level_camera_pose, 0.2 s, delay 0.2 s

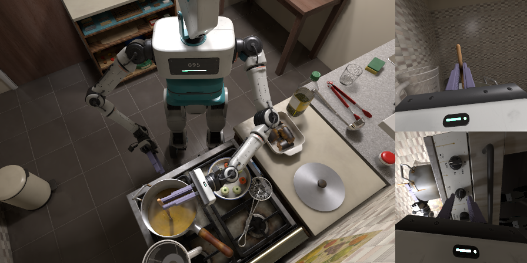R -203 1184 425, 50 0 -86, 26 96 15, 40. L -121 849 186, -89 -15 -44, -44 0 90, 11. Base. Camera 1978, -1 88 48, 100 1 0
R449796356550500414526596515040 L470712296411485456456500590011 B500500500

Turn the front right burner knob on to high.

L473712295413484453452500588000
